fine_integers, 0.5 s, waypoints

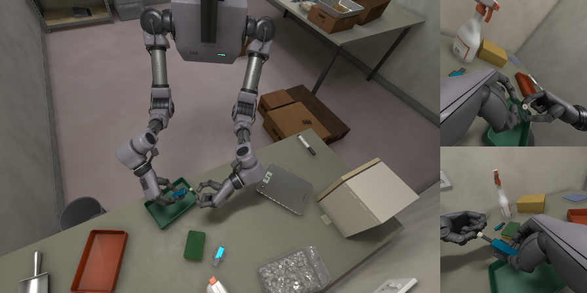R 651 -90 115, -4 72 -69, 100 3 -3, 13, tips 10 32 123, 22 59 124, 5 60 126, -12 43 55, -28 40 50. L 658 -14 150, -17 -94 -30, -98 13 16, 0, tips 15 -35 108, 22 -57 109, 5 -44 69, -12 -41 61, -27 -39 56. Base. Camera 949 31 871, -57 4 -82, -2 100 7
65094,-9049,11514,-17157,-17476,-7025,1260,963,3191,12335,2158,5944,12392,500,5957,12597,-1179,4291,5516,-2779,4034,5046,65779,-1401,15006,13827,-13975,8271,25,1498,-3503,10849,2175,-5677,10934,500,-4379,6908,-1151,-4124,6130,-2732,-3854,5553,0,0,0

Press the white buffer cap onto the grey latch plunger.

65077,-10433,10675,-17766,-20415,-4645,0,1411,5887,11290,2058,4946,12005,500,4421,11865,-1178,4295,5509,-2748,3997,5090,64074,5792,17640,13812,-13982,8268,1262,1595,-2728,10859,2235,-6636,10987,500,-4345,7387,-1151,-4027,6578,-2746,-3804,5873,4,-10,1
